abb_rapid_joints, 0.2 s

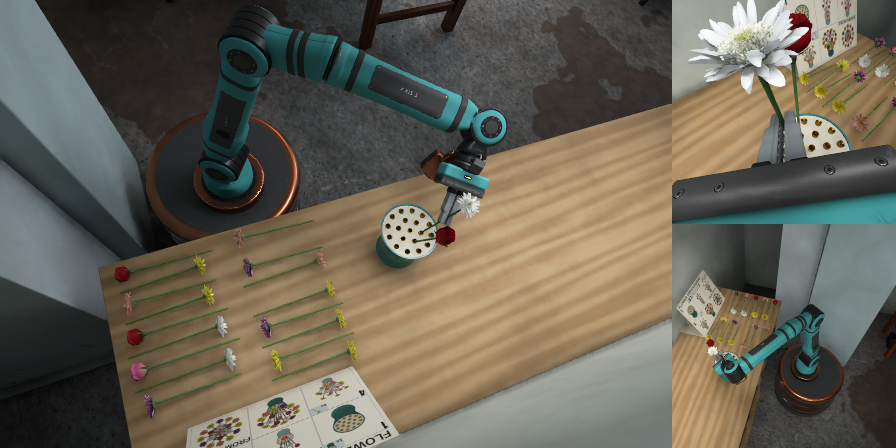R joints -43 9 90 -59 89 -96, 686 321 1061, 54 -66 -52, -66 -71 23, 4. Base. Camera 832 -184 1968, -26 28 -92, 51 85 11
MoveAbsJ [-42.9,9.0,89.9,-58.7,88.5,-95.7], vmax, fine, tool0;
g_MoveTo 4.0;
Set_base [0.0,0.0,0.0];

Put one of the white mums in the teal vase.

MoveAbsJ [-42.8,8.6,92.8,-58.6,87.1,-93.5], vmax, fine, tool0;
g_MoveTo 6.0;
Set_base [0.0,-0.1,0.0];
